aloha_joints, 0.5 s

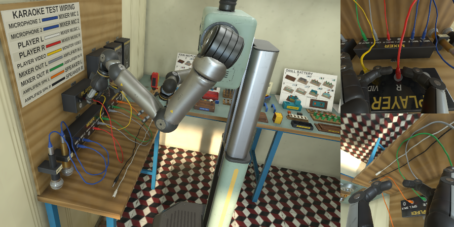R joints -9 36 -37 128 -41 -95 38, 328 -205 137, 33 -26 -91, 64 76 2, 20, tips 0 -20 129, 23 100 131, 0 18 131, -23 102 129. L joints 21 -5 -23 103 -16 -104 -62, 587 36 296, 37 -1 -93, 17 98 5, 17, tips 0 18 129, 23 -100 132, 0 -17 130, -23 -100 131. Torso joints 936. Base. Camera 173 1013 821, 4 -88 -48, -99 -10 9
[0.375, -0.085, -0.400, 1.790, -0.280, -1.817, -1.081, 0.14, 0.000, 0.018, 0.129, 0.023, -0.100, 0.132, 0.000, -0.017, 0.130, -0.023, -0.100, 0.131, -0.162, 0.632, -0.647, 2.229, -0.713, -1.662, 0.659, 0.16, 0.000, -0.020, 0.129, 0.023, 0.100, 0.131, 0.000, 0.018, 0.131, -0.023, 0.102, 0.129, 0.936, 0.000, 0.000, 0.000]

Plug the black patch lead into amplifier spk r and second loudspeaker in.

[0.309, -0.073, -0.422, 1.935, -0.284, -1.882, -1.065, 0.17, 0.000, 0.020, 0.129, 0.023, -0.103, 0.130, 0.000, -0.019, 0.130, -0.023, -0.103, 0.129, -0.329, 0.763, -0.509, 2.221, -0.554, -1.596, 0.843, 0.16, 0.000, -0.020, 0.129, 0.023, 0.104, 0.127, 0.000, 0.018, 0.131, -0.023, 0.103, 0.129, 0.936, 0.000, 0.000, 0.000]
